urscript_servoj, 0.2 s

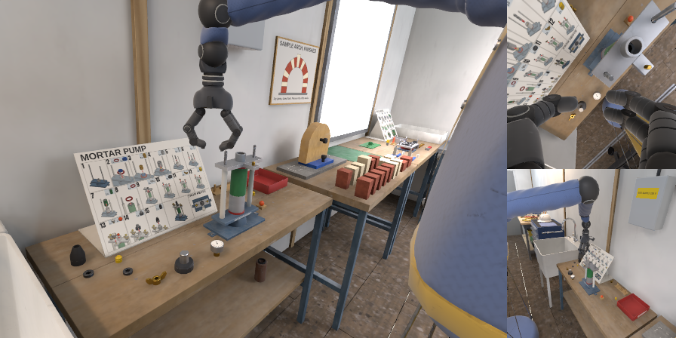R joints 108 30 -119 104 -70 12 -55, 755 -157 300, -3 -3 -100, -81 -59 4, 41, tips 0 -33 159, 15 31 160, -15 31 160. Torso joints 808. Base. Camera 149 402 528, 59 -74 -33, -76 -65 9
servoj([1.8918, 0.5237, -2.0787, 1.8097, -1.2160, 0.2015, -0.9545])
rq_move(186)
set_thumb([0.000, -0.033, 0.159])
set_index([0.015, 0.031, 0.160])
set_middle([-0.015, 0.031, 0.160])
set_torso([0.808])
set_base([0.000, 0.000, 0.0000])

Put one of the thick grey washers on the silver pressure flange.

servoj([1.8392, 0.4473, -2.0701, 1.7787, -1.1748, 0.1730, -0.8923])
rq_move(185)
set_index([0.015, 0.032, 0.160])
set_middle([-0.015, 0.032, 0.160])
set_torso([0.807])
set_base([0.000, 0.000, 0.0004])
